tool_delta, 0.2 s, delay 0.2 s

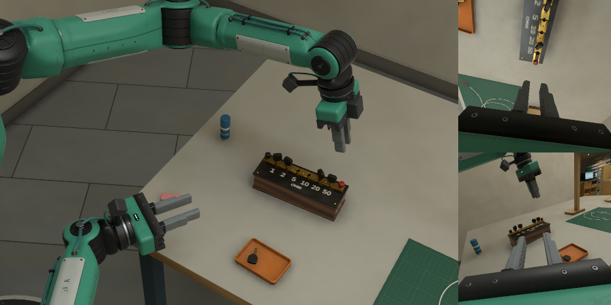R -53 1000 819, 90 0 44, 44 -2 -90, 30. L 252 950 953, 22 97 -12, 47 0 88, 18. Camera 1942, 2 72 70, 100 -2 0

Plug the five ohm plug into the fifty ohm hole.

done
